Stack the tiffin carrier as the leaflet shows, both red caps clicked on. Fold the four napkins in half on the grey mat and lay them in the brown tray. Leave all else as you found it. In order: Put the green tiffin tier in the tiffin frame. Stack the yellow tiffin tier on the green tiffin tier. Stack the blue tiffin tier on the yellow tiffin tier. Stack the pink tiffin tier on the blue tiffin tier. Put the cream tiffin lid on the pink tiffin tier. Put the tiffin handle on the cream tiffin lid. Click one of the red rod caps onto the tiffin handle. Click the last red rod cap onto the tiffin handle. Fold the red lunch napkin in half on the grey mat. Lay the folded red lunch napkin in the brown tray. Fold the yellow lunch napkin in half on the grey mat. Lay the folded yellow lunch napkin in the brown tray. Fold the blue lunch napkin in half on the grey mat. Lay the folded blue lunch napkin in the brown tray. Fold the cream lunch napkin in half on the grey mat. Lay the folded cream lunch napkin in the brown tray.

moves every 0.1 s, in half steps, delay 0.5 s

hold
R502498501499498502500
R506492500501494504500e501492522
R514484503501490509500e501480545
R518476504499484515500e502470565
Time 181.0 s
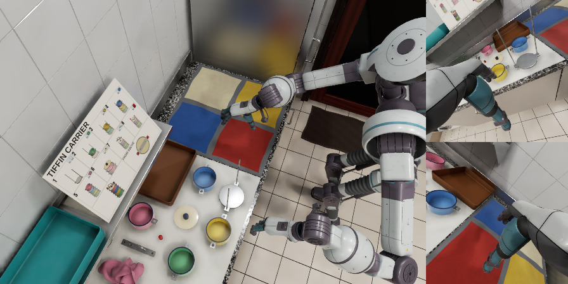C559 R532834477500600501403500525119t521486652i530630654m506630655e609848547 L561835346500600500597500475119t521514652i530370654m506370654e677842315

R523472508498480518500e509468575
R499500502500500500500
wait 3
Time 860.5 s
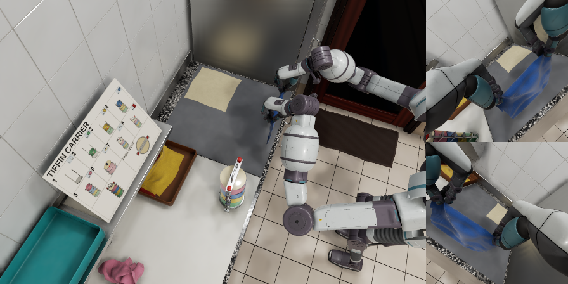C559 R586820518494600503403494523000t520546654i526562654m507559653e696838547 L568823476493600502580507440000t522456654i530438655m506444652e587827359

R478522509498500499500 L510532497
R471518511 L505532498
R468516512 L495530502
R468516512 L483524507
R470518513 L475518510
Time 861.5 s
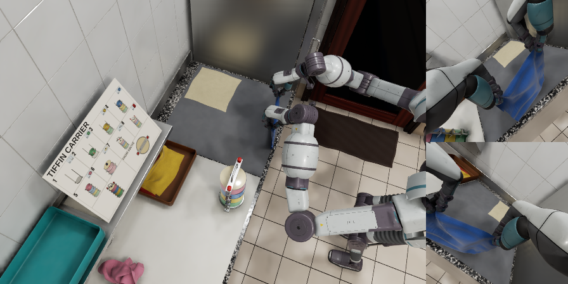C559 R581831520495600502403494523000t520546654i526562654m507559653e699843545 L569837475494600503581506441000t522456654i530438655m506444652e590835354

R473520511 L473516511e499496504
R473520511 L473518511501500498500e499496504
R472518513500500500500 L473518511
R472520513 L473520511499498497500
R472520513 L473518511
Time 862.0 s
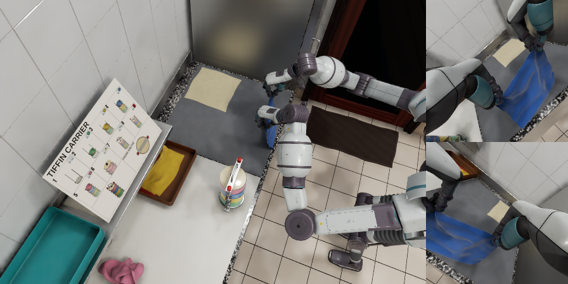C559 R574836523496600502403496523000t520546654i526562654m507559653e695844543 L562842478495600502581505441000t522456654i530438655m506444652e590835356

R473520511500500500500 L474518514
R473520511 L474518512500500500500
R473520511501500498500 L474518512
R474520512e486494497 L473518511500500500500
R474520512 L473520511501498498500
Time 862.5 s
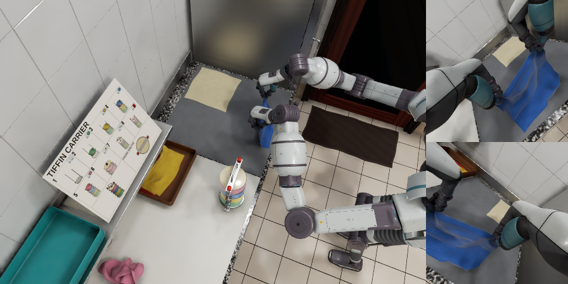C559 R567841526497600501403497523000t520546654i526562654m507559653e691844541 L555846481497600501581503442000t522456654i530438655m506444652e590835358

R474522512500500500500 L474520512
R474524512498498499500 L474520512
R475524510 L475520510498500499500
R475524510 L475520510498498499500
R475524510 L475520510
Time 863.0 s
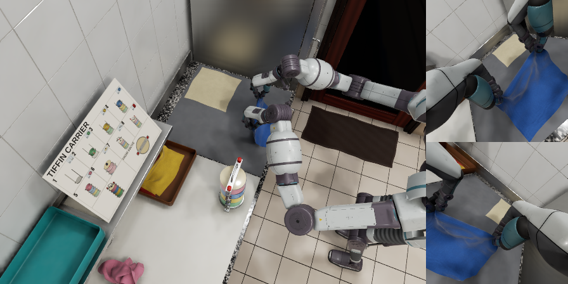C559 R560846529498600501403498523000t520546654i526562655m507559653e687843539 L548851484498600501581502442000t522456654i530438655m506444652e591835361

R475524510500500500500 L475522510
R475524510 L477522511502498501500e499498508
R475522510 L477522511
R475522510 L475522510500498500500
R475524510500498500500 L475522510
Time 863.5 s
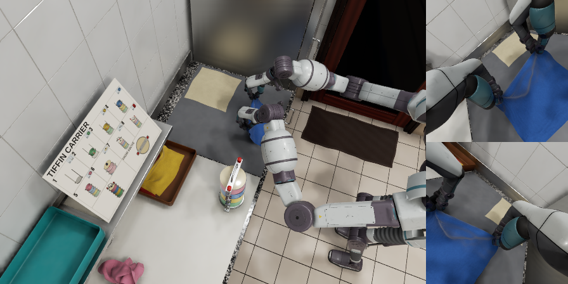C559 R553852531499600500403499522000t520546654i526562655m507559653e684843537 L542856487499600500582500443000t522456654i530438655m506444652e591835364

R477526511 L475522510500498500500
R477526511 L475522510500498500500
R478526509 L477524511500498500500
R480528510 L479524512500498500500
R480530508 L480526510
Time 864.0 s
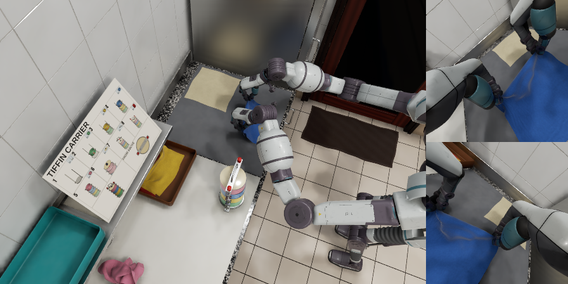C559 R547858534499600500402499522000t520546654i526562655m507559654e680843535 L536862489500600500583500444000t522456654i530438655m506444652e591835367

R480528508 L480526508500498500500
R483526507 L483526507
R485522507 L485522507
R489516507 L490516505
R492510506 L492510504502498501500
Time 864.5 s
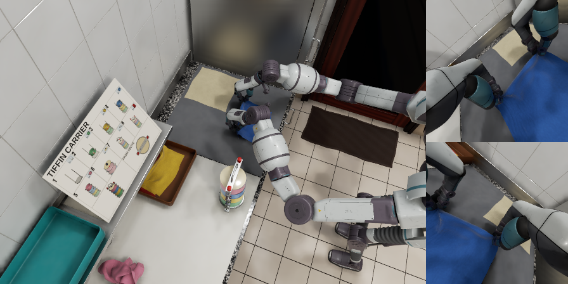C559 R541865537500600500402500521000t520546654i526562655m507559654e677843532 L530868492501600500584499445000t522456654i530438655m506444652e592835371

hold
R498502499 L498502499
hold
hold
hold
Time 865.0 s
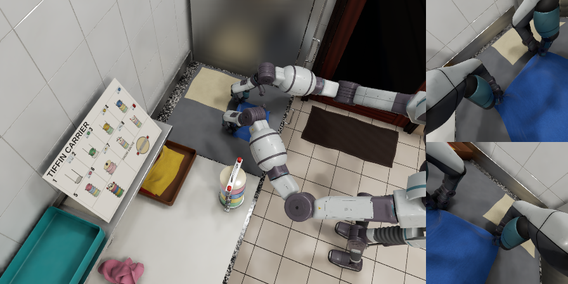C559 R537870538500600500402500521000t520546654i526562655m507559654e674844530 L526873493501600500584499446000t522456654i530438655m506444652e593836374

Rt504523491i503485494m500499498 Lt501478492i499513495m500500499
Rt503505497i503502500m499513501 Lt500495497i500495500m500485502
Rt501484499i502524501m499530503 Lt499514500i500476501m500475503
Rt500476500i500528501m500531501 Lt499522500i500470500m500471502
Rt500474501i500525500m500522500 Lt500523501i500472499m500481501
Rt500487500i500514499 Lt500512500i500485498m500485500
hold
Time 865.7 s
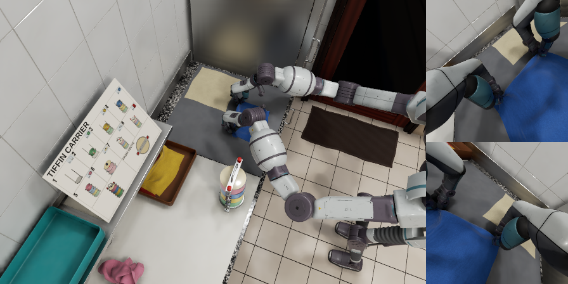C559 R537871538500600500402500521000t520546654i527562655m506559654e674844529 L526874494500600500585500447000t522456654i530438655m506444652e593836374

Ri500502499
hold
hold
hold
hold
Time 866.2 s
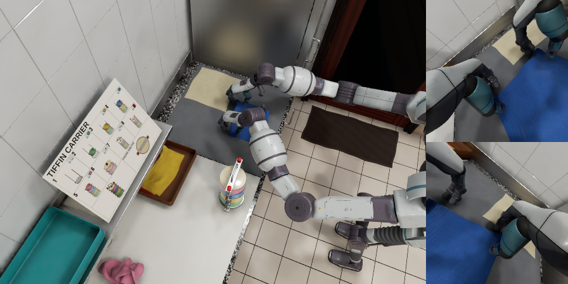C559 R537871538500600500402500521049t521523653i530591655m506593655e674844529 L526874493500600500585500447047t521477653i530407655m506412654e593836374

R500496500 L499498502
R499492502 L499494502
R499484502 L497486501499500502500
R499478502501500498500 L497480501
R503472499 L499474502
R510468495 L504472501
R520470492 L510470497e491486495
R522470491 L517470495
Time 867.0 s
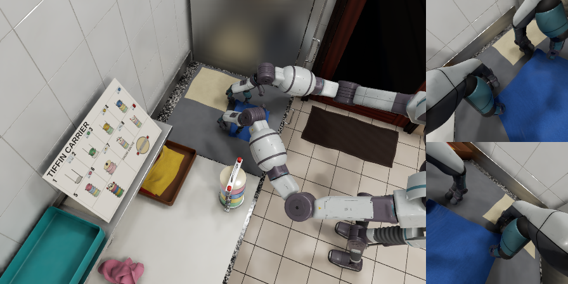C559 R537870538500600500402500521050t521522653i530593654m506593655e673844529 L526873494500600500585500447051t521478653i530406654m506407654e593836375

R525474490 L519472494
R527478489 L524478494
R532484488 L524482492
R534488487e528504516 L527486490500502500500
R534492487500498500500 L529488489
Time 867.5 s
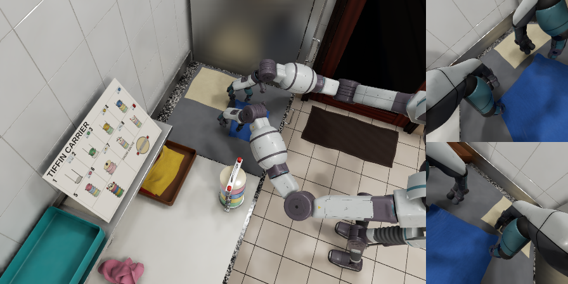C559 R539863538500600500402500521050t521522653i530593654m506593655e674842531 L526867494500600500585500447051t521478653i530406654m506407654e592834375

R535494485 L529490489498502499500
R535496485 L529492491
R530494487 L526496492
R524496492 L522498493500502500500
R517496493499498497500 L517496495
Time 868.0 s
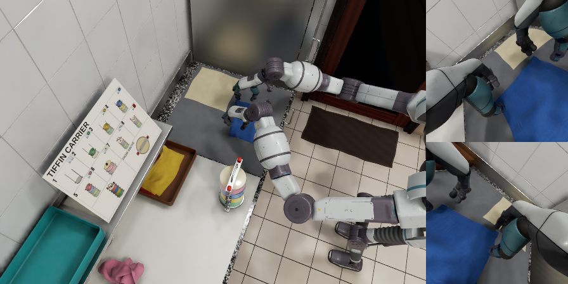C559 R546858535500600500402500521050t521522653i530593654m506593655e679843534 L532862492499600500584501446051t521478653i530406654m506407654e591834371

R510498495 L510498495
hold
hold
hold
hold
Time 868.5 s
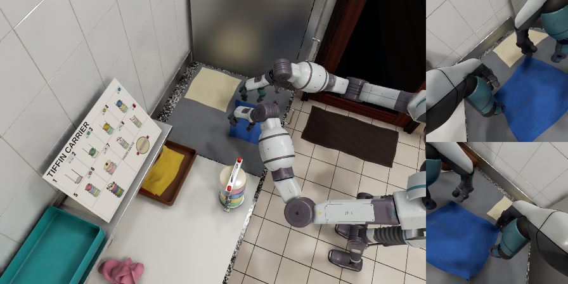C559 R554857532500600501402500521050t521522653i530593654m506593655e686845537 L539860490499600500584501445051t521478653i530406654m506407654e591835368

R499504502t500501500i500499500m500499500 L497504501t500498500i500501500m500502500
R497510503499500502500t500504500 L495510502t500497500i500500501m500501500
R494520504t500501500 L490518503t500492499i500503500m500502500
R494526504 L486524503t500499500i500502500
R492532504501500503500t500499500 L483528505e502502501
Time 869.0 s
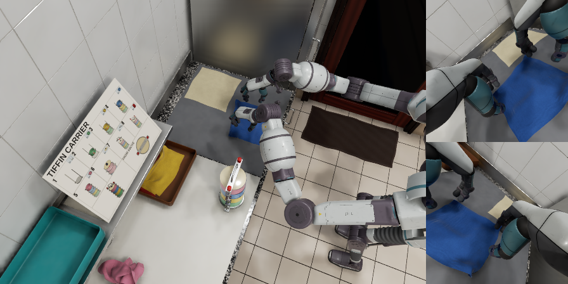C559 R556857531501600500402501520050t521522653i530593654m506593655e686845537 L540860489499600500583501445051t521478653i530406654m506407654e592836367

R492534506 L483532507e502504501
R492538506 L483534505502500501500e504506501
R494536506 L485536505
R495534502 L490532503
R498530499 L495530502
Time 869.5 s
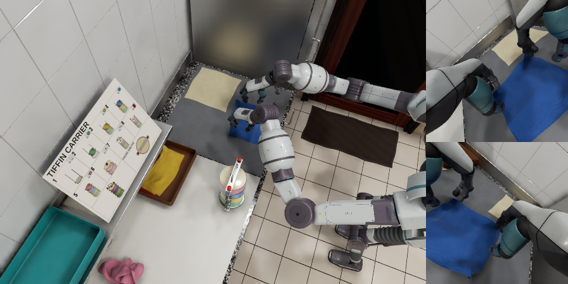C559 R554861532500600500402500520048t521524653i529592654m506592655e687846536 L538863490499600500583500445044t522473653i530408654m506408654e592837368

R500524500 L497524501500500500500
R500516500 L499516502
L500508500
hold
hold
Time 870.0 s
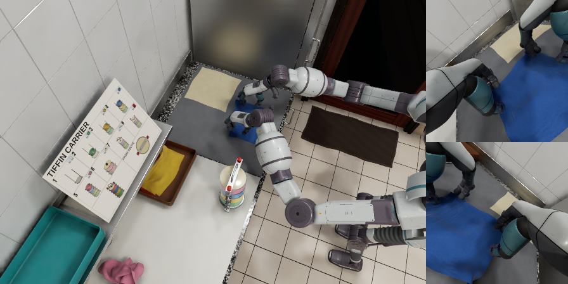C559 R553870533499600500402499520048t521524653i529592654m506592655e688849535 L535872491499600500583501445046t521475653i530408654m506409654e593838369

L500500500
hold
R499502502 L500502500
R499506502 L500506500
R500508500 L500508500
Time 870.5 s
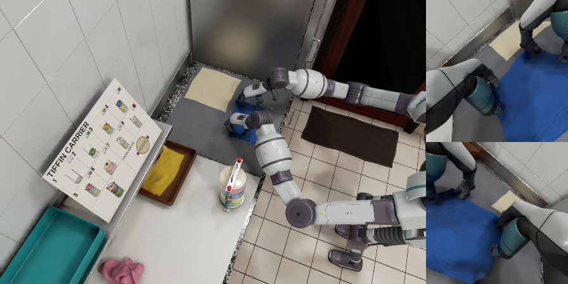C559 R553872533499600500402499520048t521524653i529592654m506592655e688850534 L534875491499600500583501445046t521475653i530408654m506409654e594840369

R501510498 L500508500
R500508500 L500508500
R500510500 L500508500
R498512499 Lt500501500
hold
L498510499
R500510500 Lt500502500
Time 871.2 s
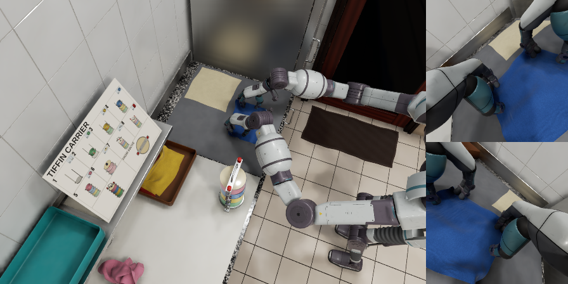C559 R553874533499600500402499520048t521524653i529592654m506592655e689851534 L534876491499600500583501445045t521475653i530408654m506409654e594840369

hold
Rt501500501
Lt500502501i500501500
Lt500503501
hold
hold
